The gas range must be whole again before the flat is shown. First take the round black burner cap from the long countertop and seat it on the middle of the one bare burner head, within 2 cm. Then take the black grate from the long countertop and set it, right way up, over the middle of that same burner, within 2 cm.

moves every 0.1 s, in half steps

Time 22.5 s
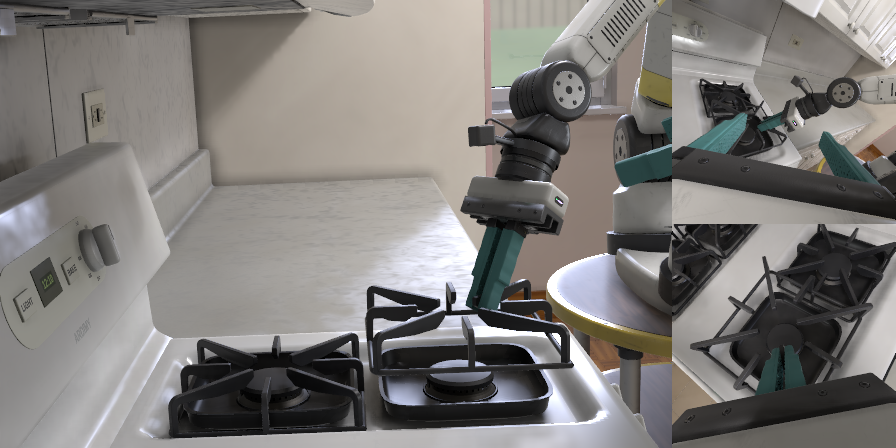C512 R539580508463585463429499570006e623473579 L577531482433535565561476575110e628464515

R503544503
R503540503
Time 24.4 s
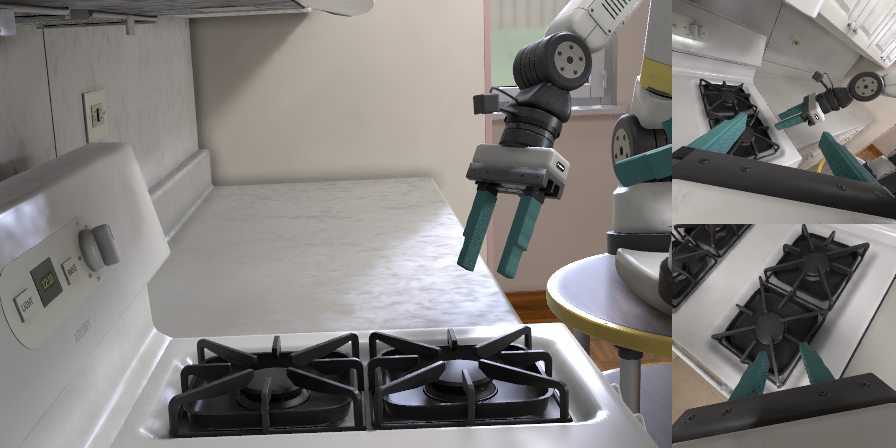C512 R543568523463585463429499570058e629464593 L577531482433535565561476575110e628464515

R516450555500500500522
R514464542
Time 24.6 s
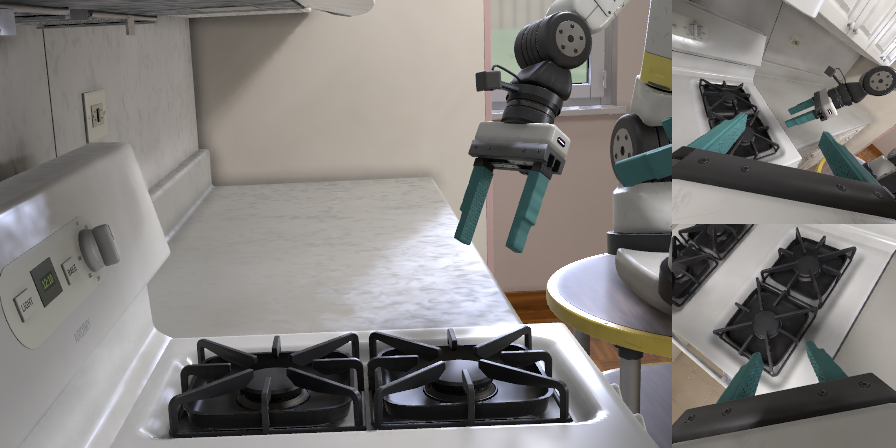C512 R545563530463585463429500570065e632461600 L577531482433535565561476575110e628464515

R509480524
hold
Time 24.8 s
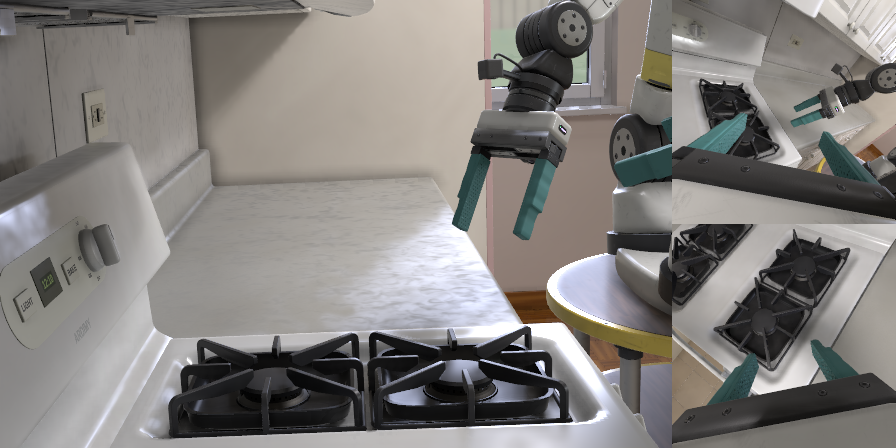C512 R546561532463585463429500570080e633460603 L577531482433535565561476575110e628464515

hold
hold
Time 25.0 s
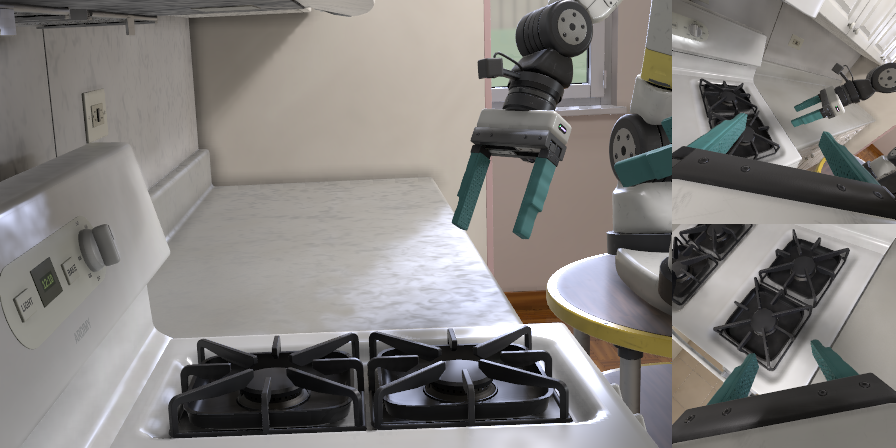C512 R546560532463585463429499570080e633460603 L577531482433535565561476575110e628464515

hold
hold
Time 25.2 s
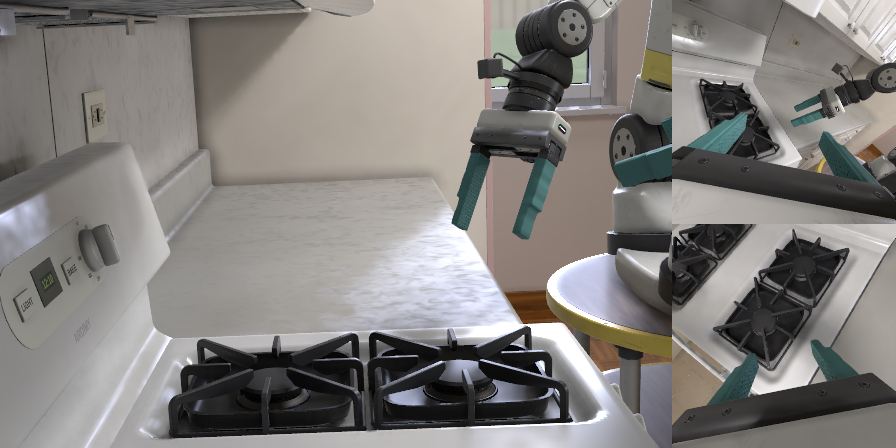C512 R546560532463585464429499570080e633460603 L577531482433535565561476575110e628464515

hold
hold
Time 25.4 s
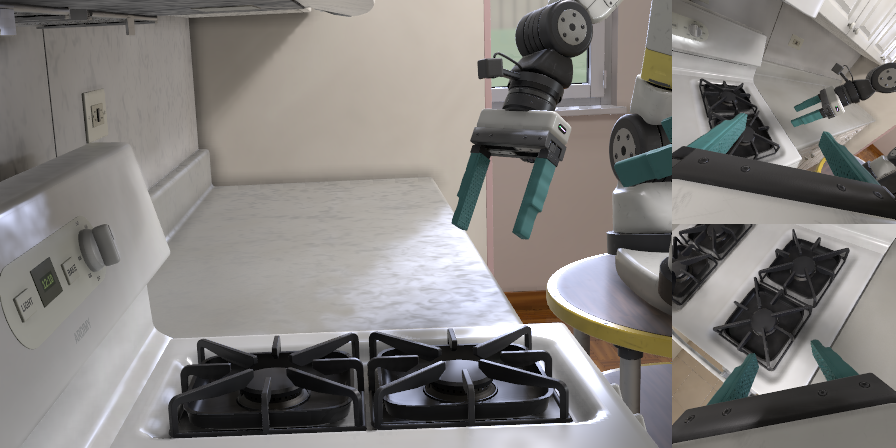C512 R546560532463585464429499570080e633460603 L577531482433535565561476575110e628464515

hold
hold
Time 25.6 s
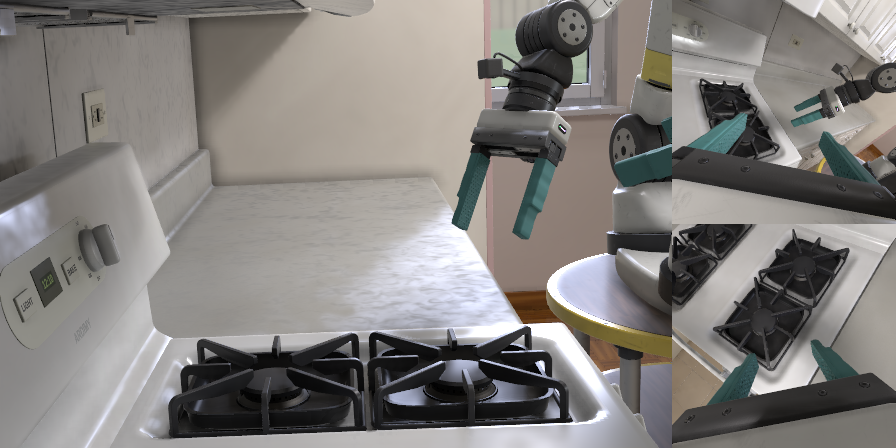C512 R546560532463585464429499570080e633460603 L577531482433535565561476575110e628464515

hold
hold
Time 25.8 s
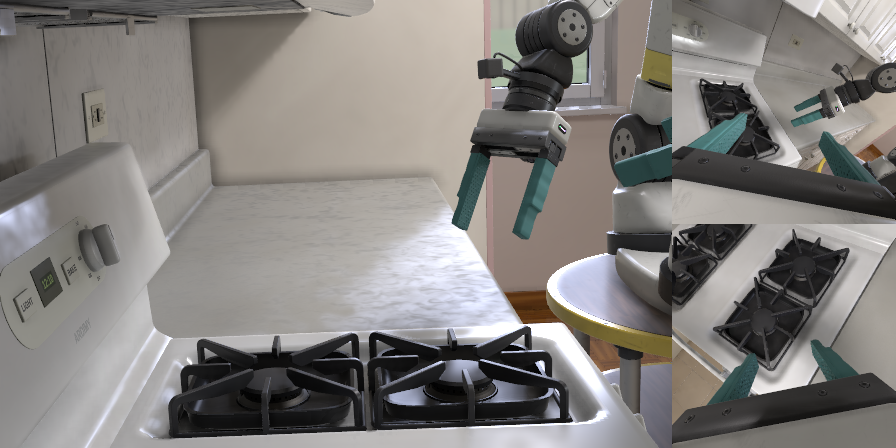C512 R546560532463585464429499570080e633460603 L577531482433535565561476575110e628464515

done
